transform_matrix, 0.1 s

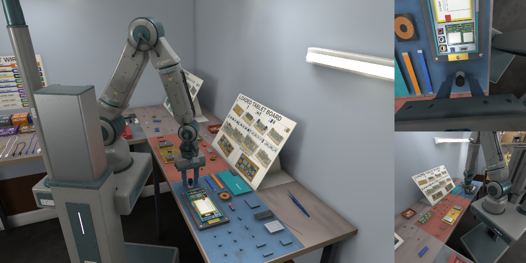R 50 -317 22, 1 0 -100, -47 88 -1, 36. Base. Camera -817 -456 636, 90 12 -41, 12 -99 0
matrix: -0.882 -0.472 0.005 0.050 -0.472 0.882 -0.003 -0.317 -0.003 -0.006 -1.000 0.022; gripper: 0.036
base: 0.000 0.000 0.000

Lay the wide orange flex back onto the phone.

matrix: -0.882 -0.472 0.005 0.052 -0.472 0.882 -0.003 -0.317 -0.003 -0.005 -1.000 0.036
